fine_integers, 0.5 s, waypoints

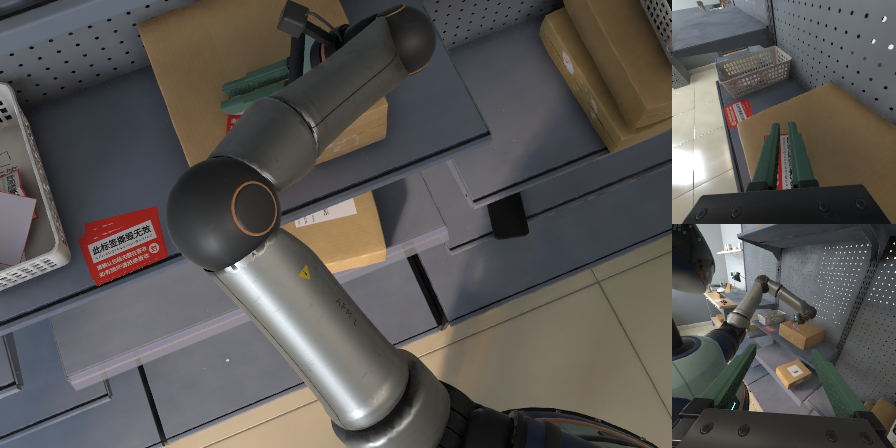R 285 -63 682, -5 98 -21, 100 5 0, 80. L 328 567 483, -29 78 -56, 94 35 0, 11. Camera 5 281 1245, 28 14 -95, 39 -92 -2
28529,-6294,68231,-13205,-13912,-10622,8000,32777,56694,48302,-12797,-18426,-6799,1140

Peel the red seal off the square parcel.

28530,-6290,68156,-13208,-13913,-10617,8000,32776,56704,48251,-12863,-18454,-6946,6340
